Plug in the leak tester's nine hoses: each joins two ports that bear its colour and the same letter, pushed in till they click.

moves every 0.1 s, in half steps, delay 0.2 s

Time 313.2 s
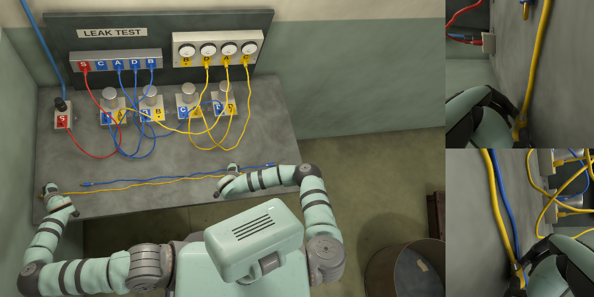C564 R565834374555583509483500598003t515527591i515550592m506536556e610758346 L377834343438578491515500401001t515473590i515451592m505467560e413756264

Lm500503505
Lm500503505
Rm500501499
hold
hold
hold
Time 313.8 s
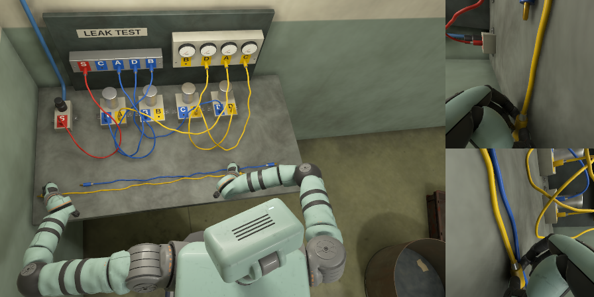C564 R565834374555583509483500598004t515528591i515550592m505537553e610758346 L377834343438578491515500401000t515473590i515451592m505471567e413756264

Rm499497505
hold
Rm499497505
Rm500497505
Rm500497505
Rm500497505
Rm500497505
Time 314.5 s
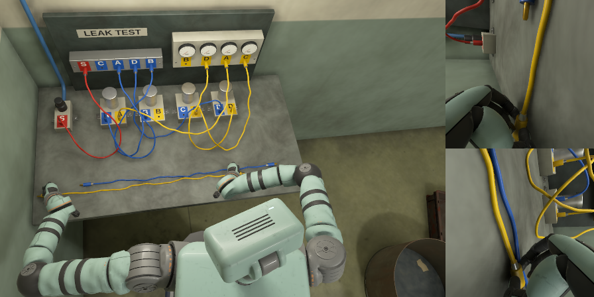C564 R565834374555583509483500598001t515528591i515550592m505532560e610758346 L377834343438578491515500401000t515473590i515451592m505471567e413756264

hold
hold
R503488497e499488504 L502478499
R503474497 L504458499
R502456499 L513438502500502500500
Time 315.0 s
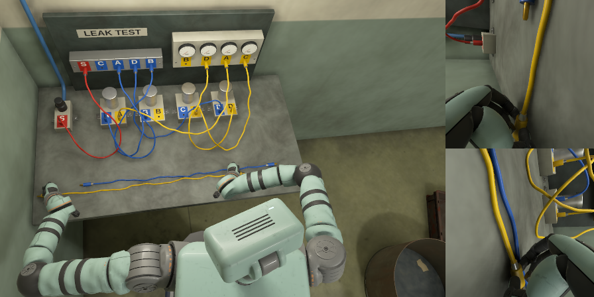C564 R565833374555583509483501598000t515528591i515550592m505529566e610758346 L377834343438578491515500401000t515473590i515451592m505471567e413756264

R500444500501500504500 L527426510500506500500
R491436503500502513500 L552436523499514498500e489442512
R483440506498504520500 L577452535501520497500e494464519
R477456508500504525500 L590466541503524497500
R474472511501504527500 L594474542503526495500
